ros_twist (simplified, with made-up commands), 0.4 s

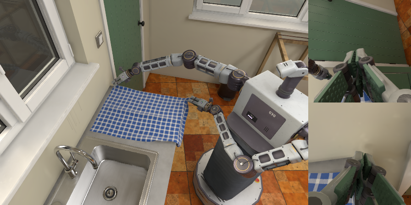R 608 -914 952, 70 -36 -62, -70 -49 -52, 2. L 178 -467 940, 11 -94 -31, -50 22 -84, 2. Camera 974 276 2090, -35 -56 -75, -85 52 1

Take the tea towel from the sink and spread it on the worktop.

right_twist: {linear: {x: 0.000, y: 0.000, z: 0.000}, angular: {x: 0.00, y: 0.00, z: 0.00}}
right_gripper: {position: 0.000}
left_twist: {linear: {x: -0.001, y: -0.003, z: 0.001}, angular: {x: 0.00, y: 0.00, z: 0.00}}
left_gripper: {position: 0.004}
